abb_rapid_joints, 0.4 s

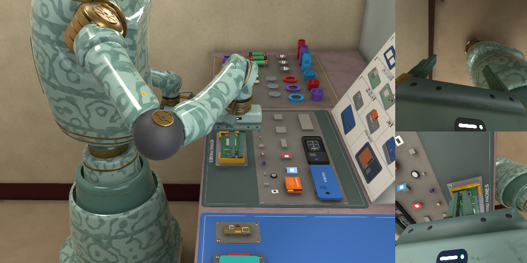R joints 62 56 -66 124 107 -117 13, 400 -240 834, -1 0 -100, -100 1 1, 9. L joints -31 12 4 113 37 -85 26, 169 309 570, -1 -1 -100, 1 -100 1, 110. Torso joints 267. Base. Camera 366 -1147 1433, -6 86 -51, 100 5 -4
T_ROB_R: MoveAbsJ [62.2,55.7,-65.8,124.5,107.4,-116.5,13.0], vmax, fine, tool0;
T_ROB_R: g_MoveTo 8.9;
T_ROB_L: MoveAbsJ [-30.8,12.0,4.0,112.5,37.4,-85.3,26.4], vmax, fine, tool0;
T_ROB_L: g_MoveTo 110.0;
Set_torso [266.7];
Set_base [0.0,0.0,0.0];

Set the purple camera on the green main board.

T_ROB_R: MoveAbsJ [63.9,54.8,-62.3,122.5,113.1,-121.8,-2.3], vmax, fine, tool0;
T_ROB_R: g_MoveTo 18.9;
T_ROB_L: MoveAbsJ [-30.8,12.0,4.0,112.7,37.5,-85.5,26.4], vmax, fine, tool0;
